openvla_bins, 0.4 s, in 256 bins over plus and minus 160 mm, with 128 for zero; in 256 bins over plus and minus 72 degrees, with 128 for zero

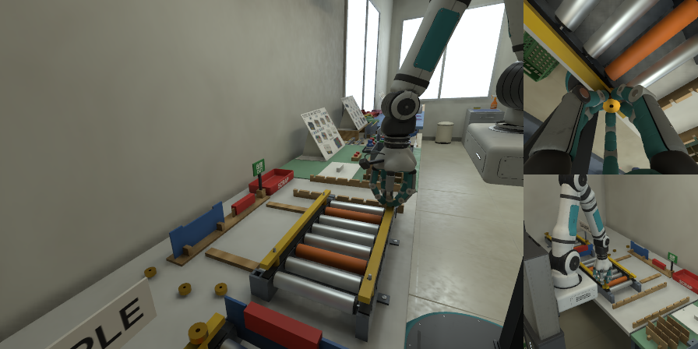R 360 68 718, 8 95 31, 57 -30 76, 25, tips 0 -19 146, 18 -10 147, 14 17 147, -13 17 147, -13 -15 144. Base. Camera 421, -8 -95 -31

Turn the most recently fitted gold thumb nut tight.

128 128 128 128 128 128 58 128 122 128 135 128 128 130 132 127 126 131 128 119 132 131 128 128 128
